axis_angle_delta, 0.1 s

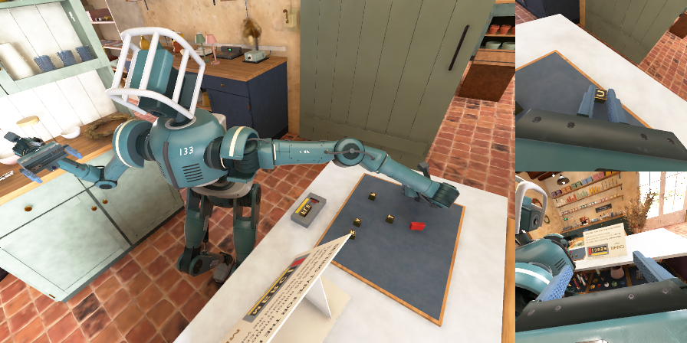R 277 -296 1145, 22 97 -7, 97 -23 -4, 110. L -177 779 852, -81 -15 -57, -18 98 0, 21. Base. Camera 599 494 1516, -71 -31 -64, -31 94 -11

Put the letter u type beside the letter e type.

right position: 0.0 0.0 0.0
left position: 0.5 0.3 2.3; rotation: -0.23 0.00 -0.97 3.1; gripper: 1.2
base: 0.0 0.0 0.0
